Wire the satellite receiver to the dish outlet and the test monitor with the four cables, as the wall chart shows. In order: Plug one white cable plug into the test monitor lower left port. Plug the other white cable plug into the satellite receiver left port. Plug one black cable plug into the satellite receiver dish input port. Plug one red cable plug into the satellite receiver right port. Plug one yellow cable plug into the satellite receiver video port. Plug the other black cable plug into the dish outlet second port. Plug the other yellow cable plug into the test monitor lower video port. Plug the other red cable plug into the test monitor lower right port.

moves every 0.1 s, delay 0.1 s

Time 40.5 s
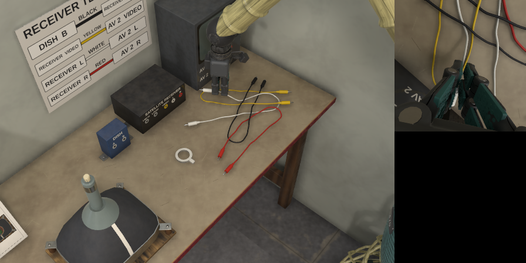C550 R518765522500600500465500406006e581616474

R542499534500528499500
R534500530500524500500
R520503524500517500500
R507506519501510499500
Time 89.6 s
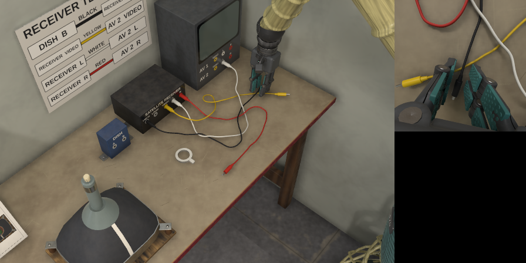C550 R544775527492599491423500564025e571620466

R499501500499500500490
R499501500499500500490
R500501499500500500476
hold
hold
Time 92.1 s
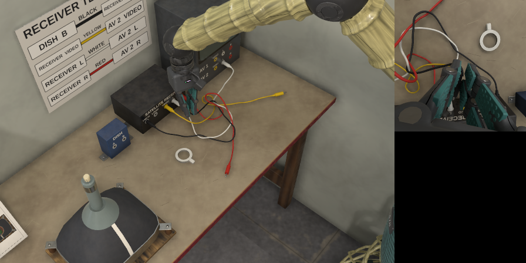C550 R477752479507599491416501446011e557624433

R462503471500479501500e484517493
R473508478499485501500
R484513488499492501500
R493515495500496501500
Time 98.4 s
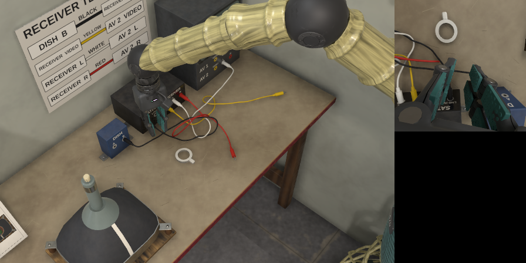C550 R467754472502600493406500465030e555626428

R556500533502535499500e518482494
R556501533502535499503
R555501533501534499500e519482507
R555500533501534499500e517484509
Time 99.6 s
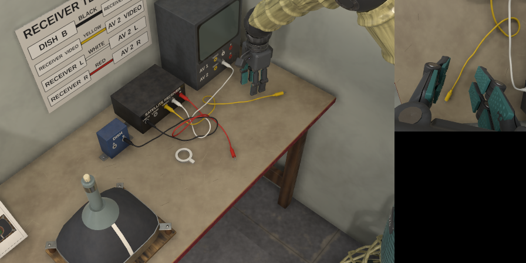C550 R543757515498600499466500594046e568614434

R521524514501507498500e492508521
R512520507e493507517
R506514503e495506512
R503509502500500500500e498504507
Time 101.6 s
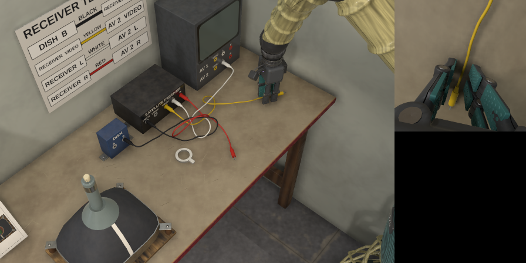C550 R550776519500600500470500595006e563621449

hold
R501496500
R501486500
R499475500500496500500
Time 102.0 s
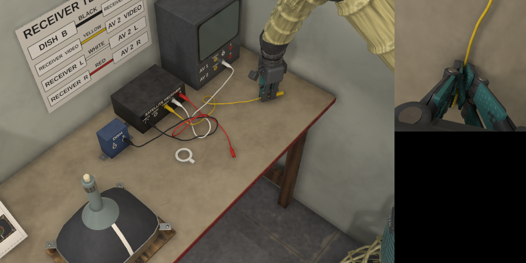C550 R550775519500600500470500595006e564619448

R495466501500487500500
R491467503500477500500
R488481505500467500500
R485494506500460500500
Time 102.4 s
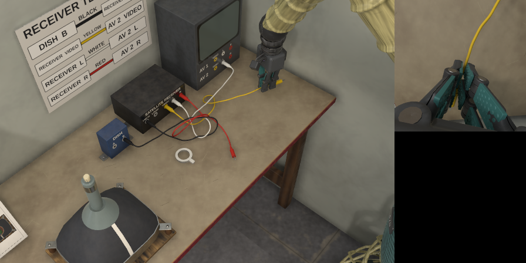C550 R547761520500600500440500580006e572613446

R483498507500458500500
R484498506500458500500
R485498506500458501500
R485499506500458501500
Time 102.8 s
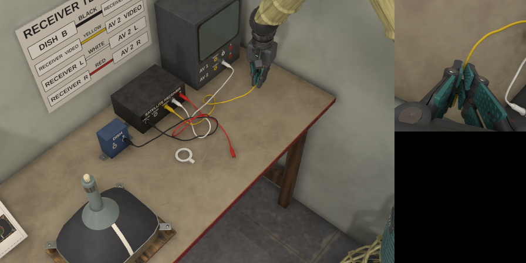C550 R540761523500600500404500527006e579610458

R484499506500458501500
R484499506500458500500
R485498506500458500500
R484499507500460500500
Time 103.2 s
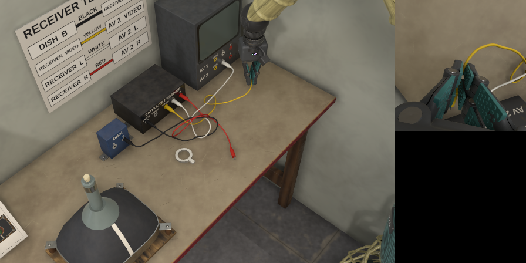C550 R534761526500600500404500471006e586610470

R484502507500464500500
R485507508500472501500
R487512509500483501500
R489514508500492500500
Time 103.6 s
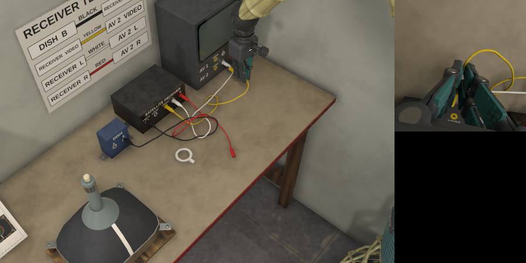C550 R526763530500600499431500428006e587614481

R491511506
R495506503
R499502501
hold
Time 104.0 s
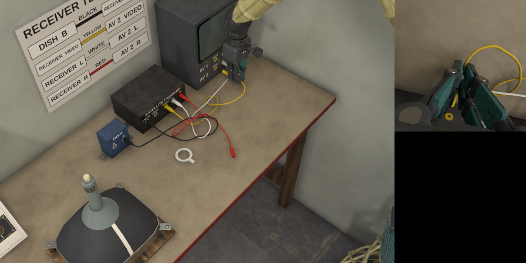C550 R524767532501600499432500426006e585617483

hold
hold
R496499501
R491499502
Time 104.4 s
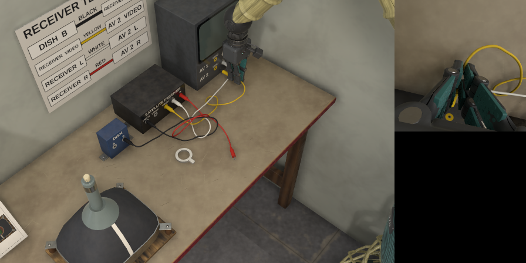C550 R523767533500600500432500427006e585618483

R491500503
R493499504
R494499505
R494499505
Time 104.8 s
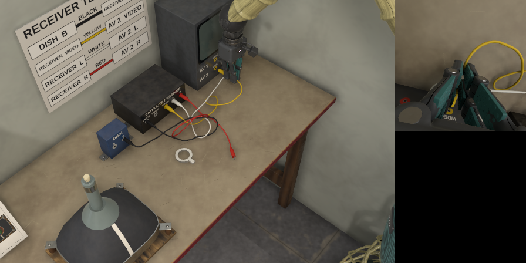C550 R520767535501600499432500427006e583619484

R496500503
hold
hold
hold
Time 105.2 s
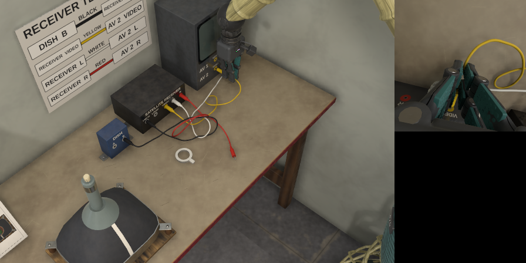C550 R519767535501600499432500427006e582620484

R496499503
R494499506
R493499507
R493499507
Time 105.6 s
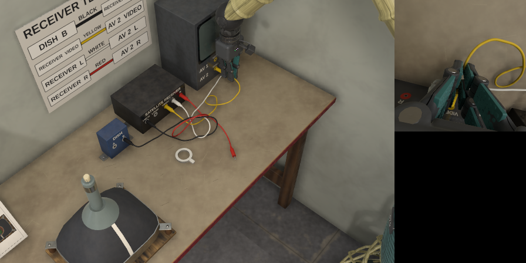C550 R518767536502600498432500426006e582621485

R493499506
hold
hold
hold
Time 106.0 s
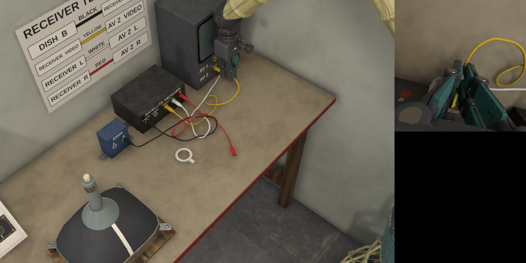C550 R518767537502600498432500427006e581622486

hold
R499499500
R501499498
R502499497
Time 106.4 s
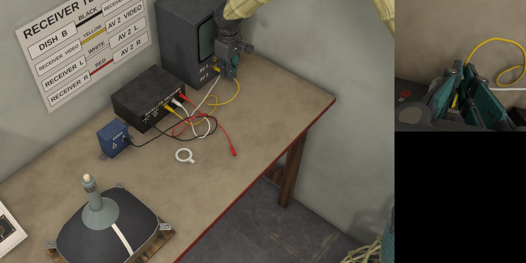C550 R518767537501600499432500427006e582621485

hold
hold
R500499499500500500500
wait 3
R501499499500500500516
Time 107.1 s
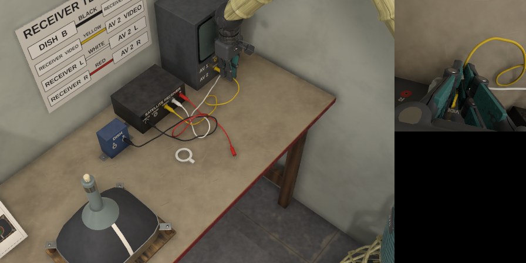C550 R518767537500600500432500427006e582621485

hold
R500499500
hold
hold
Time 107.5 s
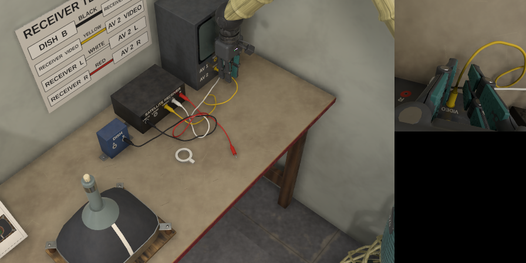C550 R518767536500600500432500427022e582621485

R505491496
R510481491500500500516
R513475489
R511475490500500500524
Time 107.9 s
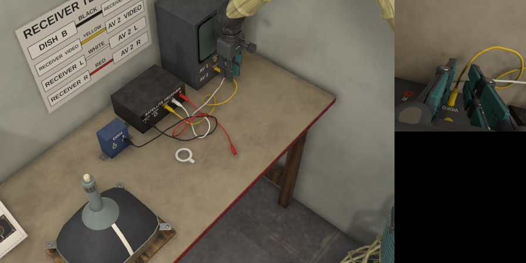C550 R521761534500600500432500427026e587615481

R508481492
R505487495
R503493497
hold
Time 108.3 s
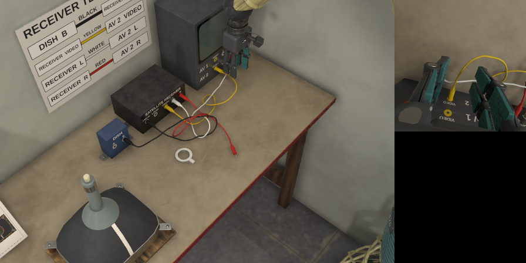C550 R524754531500600500432500427046e591611478

hold
hold
R500500499500499499500
R499500497500497499500
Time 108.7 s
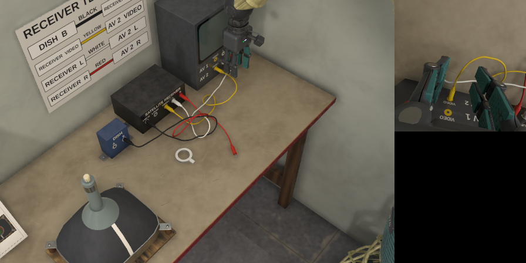C550 R524754531501600499432500426046e590611478

R498501494500494500500
R498502492500490500500e501500500
R498503489500486500500e500500499
R497503486500482500500e500499499
